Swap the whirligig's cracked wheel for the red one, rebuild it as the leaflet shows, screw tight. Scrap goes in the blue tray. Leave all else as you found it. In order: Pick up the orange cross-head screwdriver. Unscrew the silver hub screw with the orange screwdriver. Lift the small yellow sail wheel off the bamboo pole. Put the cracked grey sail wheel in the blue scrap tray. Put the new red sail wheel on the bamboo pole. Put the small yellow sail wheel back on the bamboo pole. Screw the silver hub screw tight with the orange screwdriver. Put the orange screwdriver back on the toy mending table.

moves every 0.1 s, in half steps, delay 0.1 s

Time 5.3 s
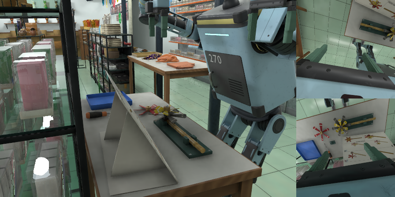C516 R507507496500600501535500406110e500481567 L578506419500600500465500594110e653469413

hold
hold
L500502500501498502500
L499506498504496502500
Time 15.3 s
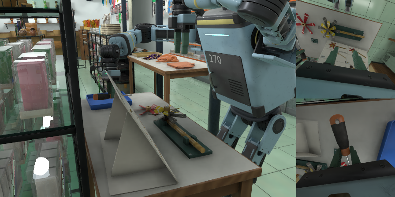C516 R457576534503596473440523576026e492506614 L528520474500600500534500406046e570483413

R582440467454458501500
R584442466453458502500
R585442463449458504500
R587446462445460508500
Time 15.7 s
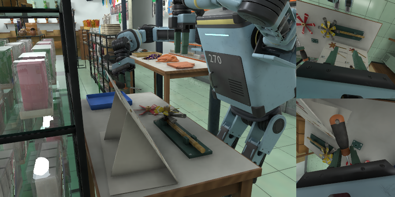C516 R476563526515581443420543541026e496509628 L528520474500600500534500406046e570483413

R588448461441460513500
R589452458436462518500
R587458459432466523500 L499500503
R586464458432472525500 L492496518
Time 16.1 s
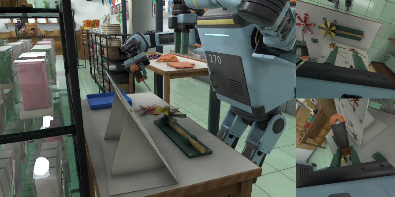C516 R496552517526551418408539495026e502521636 L528520474500600500534500406046e570483413

R583468460430476526500 L485492538
R573476463434482526500 L480488558e460476543
R563486469439488523500e536606486 L475486569
R548492475453492518500e537592481 L473488578
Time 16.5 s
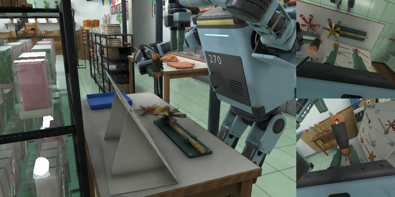C516 R512547508533513406406511469026e508541635 L524518486500600500534500406046e562479422

R533494481467498514500 L472490580
R517500490483500507500 L475500574
L478506566500500500500
L483508551
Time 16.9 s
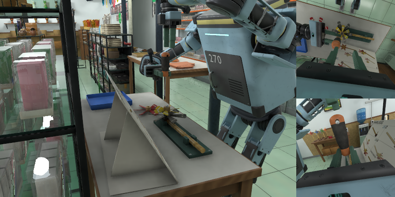C516 R517546506533500406406500467026e512551633 L518517502500600500534500406046e552476436

L489508536
L492504518
hold
L500500500
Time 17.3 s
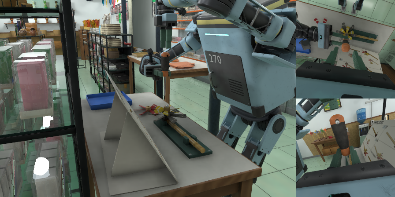C516 R517546506533501406406500467026e512551633 L516518507500600500534500406046e549477441

hold
L502504499
L503520501
L501538502
L500550500e496518493
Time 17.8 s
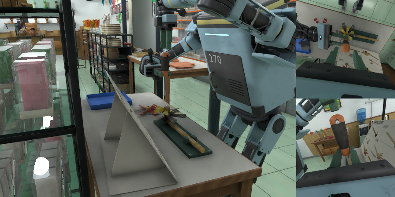C516 R517546506533501406406500467026e512551633 L516521507500600500534500406046e549479440

L500556500
L500556500
L500554500
L500546500
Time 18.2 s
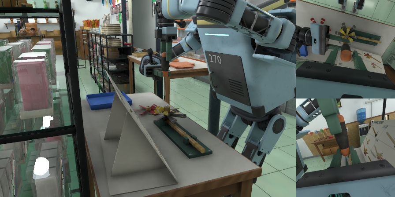C516 R517546506533501406406500467026e512551633 L516533507500600500534500406046e547485439

L501534502
L500518500
hold
L500500500
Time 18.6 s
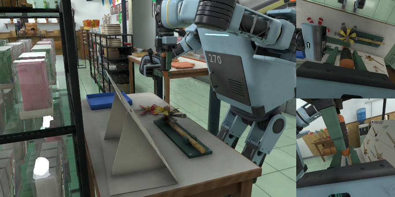C516 R517546506533501406406500467026e512551633 L516540507500600500534499406046e547487438

hold
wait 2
L500500500500500500460
L500500500500500500460
L500500500500500500464
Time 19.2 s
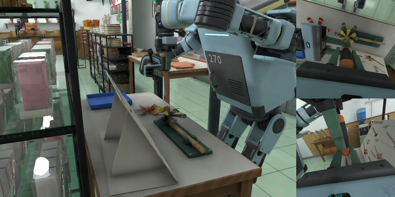C516 R517546506533501406406500467026e512551633 L516539507500600500534499406029e547487438

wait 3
L500500500
hold
hold
R500500500500500500540
R500500500500500500540
R500500500500500500540
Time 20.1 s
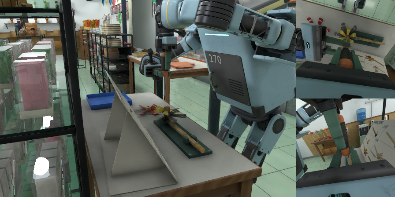C516 R517546506533501406406500467042e512551633 L516539507500600500534500406029e547487438

R500500500500500500528
hold
hold
R497500511
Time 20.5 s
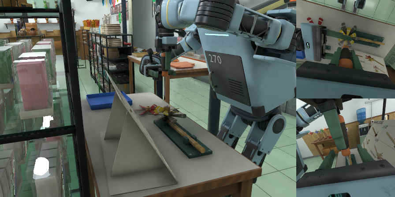C516 R517546506533501406406500467070e512551633 L516540507500600500534500406029e547487438

R489500534
R483514551
R482540554
R487562542
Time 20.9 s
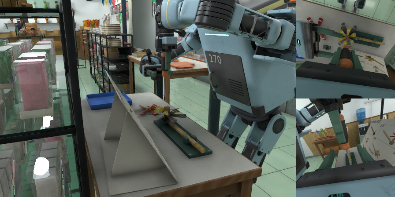C516 R514550515533501406406500467070e518552641 L516539507500600500534500406029e547487438

R496574521
R501572506
R503556501
R501534502
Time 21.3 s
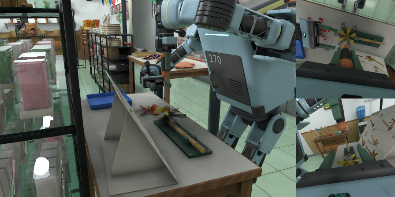C516 R513565518533500406406500467070e525558641 L516540507500600500534500406029e547487438

R500514500
R500504500500500500500
R500500500
hold
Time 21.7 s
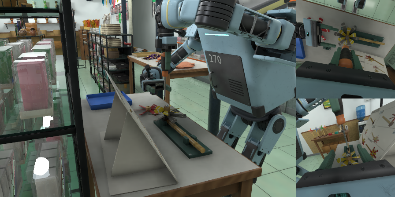C516 R513566518534500406406500466070e525559641 L516539507500600500534500406029e547487438

L502502499500512500500
L503504498500530500500e502500496
L504508495500550500500
L506512494500566500500
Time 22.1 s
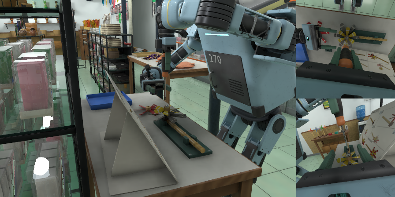C516 R513566518533500406406500467070e525559641 L517540507500600500512500401029e547488437

L508514493500572500500
L506512494500572500500
L505510497499562498500e500510496
L505508497499546498500
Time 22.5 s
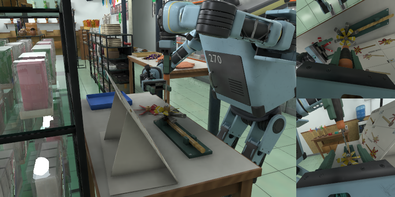C516 R513566518533500406406500467070e525559641 L518544505500600500461500408029e547493435

L503504498500528500500
L502502499500512500500
hold
hold
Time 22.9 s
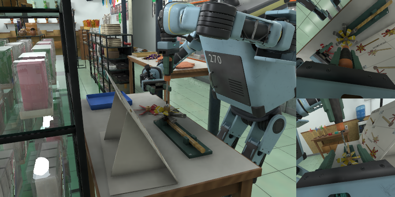C516 R513566518533500406406500467070e525559641 L519544505500600500449500414029e547494435

hold
L499504498
L499508498
L499512498
L500512500501494502500
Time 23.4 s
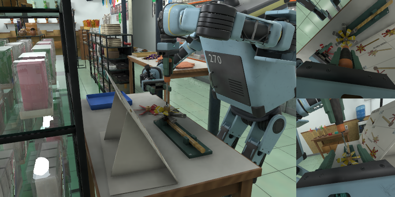C516 R513566518533500406406500467070e525559641 L519546505500600500449500414029e547494435

L501508502501466502500
L501508502501442502500
L498508501500458500500
L498508501500484500500
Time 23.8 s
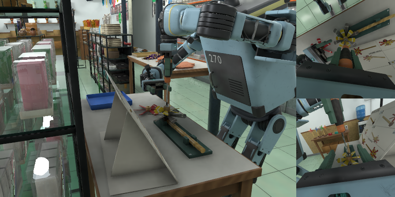C516 R514566518533500406406500467070e525559641 L519546505500600500476500403029e547494435

hold
hold
L500508500501472502500e503490498
L500508500501442502500
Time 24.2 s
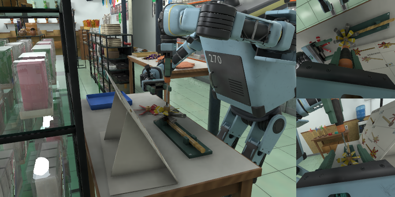C516 R513566518533500406406500467070e525559641 L519546505500600500486500401029e547493435

L499508503501432502500
L499508503500432500500
L498508501500432500500
L498506501503432501500e503488501
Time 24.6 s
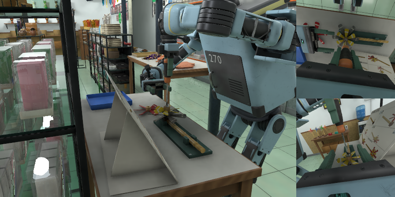C516 R513566518533500406406500467070e525559641 L519546506500600500536500407029e547491436

L498506501503430501500
L498506501500428500500
L498506501500430500500
L498506501500428500500e500490504
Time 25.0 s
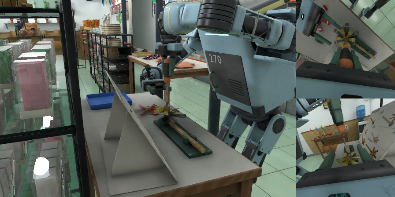C516 R513566518533500406406500467070e525559641 L518546506499600500578500437029e547489436

L497506499503414501500
L497506499503400501500e503482505
L497506499500396500500
L497508499500394500500
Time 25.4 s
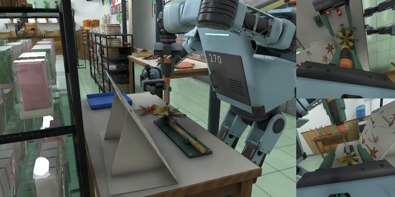C516 R513566518533500406406500467070e525559641 L518546506499600500600501503029e548485437

L496508498502392499500e503482505
L498508497503394501500e505480504
L498508497501394502500e505482504
L500508496501394502500e506480503
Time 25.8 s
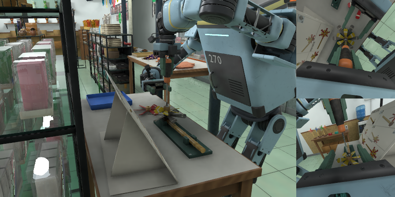C516 R513566518533500406406500467070e525559641 L517546506499600500567500574029e549481438

L500508496502392499500e504482507
L500508496502392499500e504482507
L501508495501394502500e506480503
L501508495501394502500e508476509
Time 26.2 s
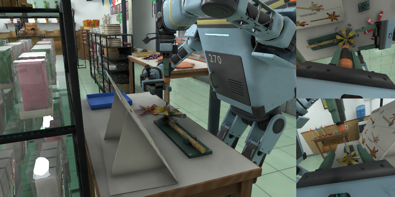C516 R513566518533500406406500467070e525559641 L517546505499600500492500600029e551476439

L501508495501394502500e508476507
L502508496501394502500e509474508
L504510495501392502500e509474511
L504508495500400500500e508474514
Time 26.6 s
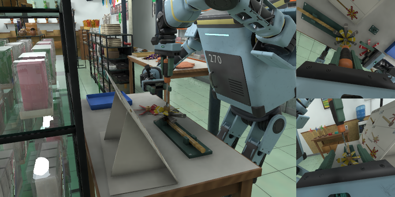C516 R514566518533500406406500467070e525559641 L517545505499600501423499563029e553470441

L502498496500444500500
L501490497497490499500
L500488500497512499500
L500492500499516498500
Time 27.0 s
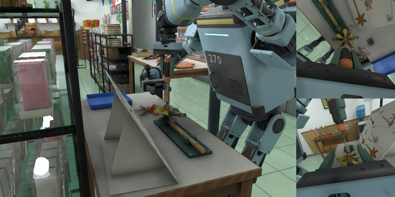C516 R513566518533500406406500467070e525559641 L518544504500600500412500547029e554467441

L500496500500512500500
hold
L500500500500500500500
hold
L499500503500508500500
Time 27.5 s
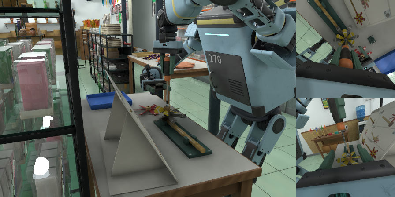C516 R513566518533500406406500467070e525559641 L518543504500600500414500551029e554468441

L499500505499548498500
L497500506499588498500e488524495
L496500505499606498500
L498498504499610498500
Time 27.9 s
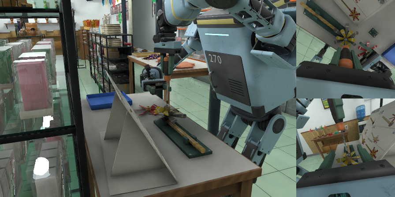C516 R513566518533500406406500467070e525559641 L517543505500600500446500584029e552472440

L500500504499612498500e490526494
L500500504499612498500
L501500506499612498500
L502500503499610498500e492522498
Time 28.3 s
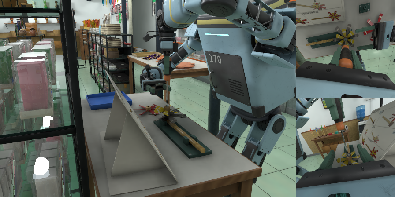C516 R513566518533500406406500467070e525559641 L517543506500600500528500596029e550479438

L502500503499610498500
L504498502499612498500
L503500501497612499500e495518496
L503500501497612499500
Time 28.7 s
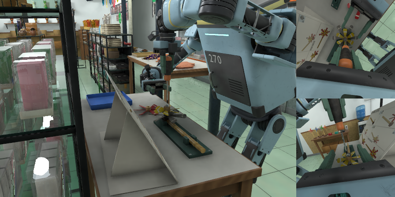C516 R513566518533500406406500467070e525559641 L518543506500600500591500542029e549483437

L504500502499612498500
L504500500499610498500e497520495
L503500498499610498500
L503500498497612499500
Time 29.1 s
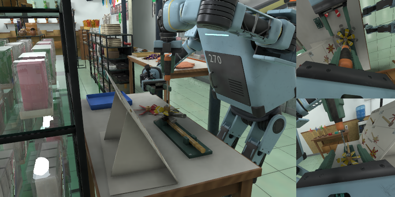C516 R513566518533500406406500467070e525559641 L518543506500600500591500459029e548488436

L503500498499612498500e498516497
L501500497499610498500
L501500497500610500500
L501500497499612498500e498516497
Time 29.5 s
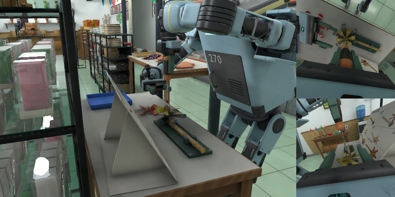C516 R513566518533500406406500467070e525559641 L519543506500600500529500404029e547493435

L500500496497612499500
L498504497497604499500
L499512498500564500500
L500516500500516500500
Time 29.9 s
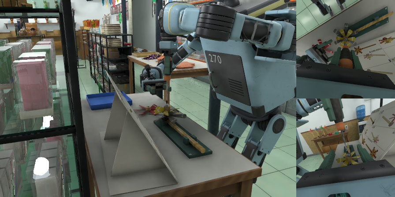C516 R513566518533500406406500467070e525559641 L519544505500600500453500412029e547496435

L500512500500470500500e500498500
L501510502500442500500e500492500
L501510502500456500500
hold
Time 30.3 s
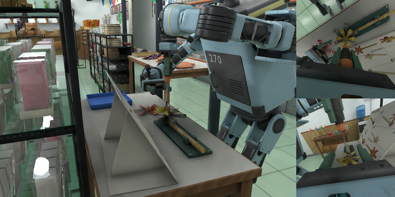C516 R514566518533500406406500467070e525559641 L519545505499600500474500403029e547495435

L502510499502496499500
hold
hold
L500500500499504498500
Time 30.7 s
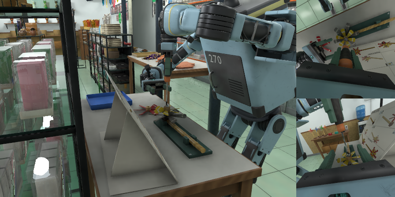C516 R513566518533500406406500467070e525559641 L519545505499600500477500403029e547495435

L500492500499510498500
L500490500499516498500
L500492500500520500500
L500498500500530500500
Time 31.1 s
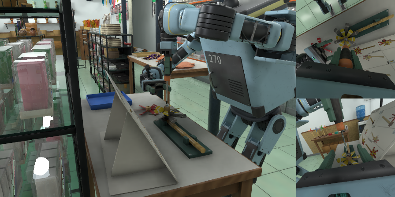C516 R513566518533500406406500467070e525559641 L519544505500600500468500405029e547495435

L499500498500536500500
L499502498500524500500
hold
hold
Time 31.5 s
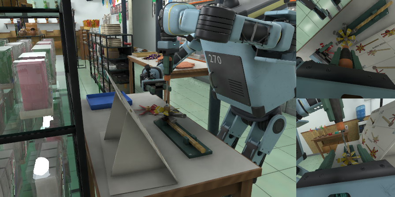C516 R513566518533500406406500467070e525559641 L519544505500600500450500414029e547496435

hold
L502504499
L501510497
L501512497
L500512500500496500500
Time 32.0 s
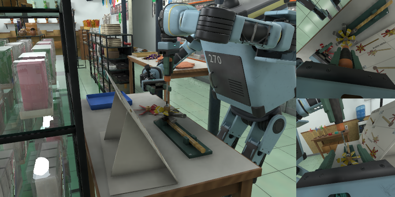C516 R513566518533500406406500467070e525559641 L519545505500600500450500413029e547497434

L501508502500468500500e501494502
L499508503500442500500e501490502
L500508500502456499500
hold
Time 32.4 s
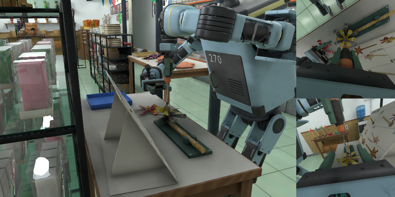C516 R514566518533500406406500467070e525559641 L519546505500600500475500403029e547495435

L500506500500498500500
hold
L500506500500492500500
L501506502500454500500
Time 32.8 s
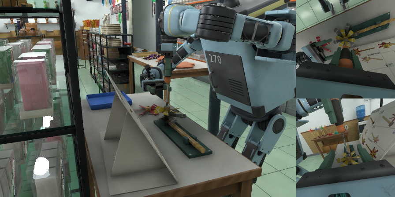C516 R514566518533500406406500467070e525559641 L519546505500600500478500402029e547495435

L499506503500414500500
L499506503503396501500e500486504
L499506503503392501500
L499506503502392499500
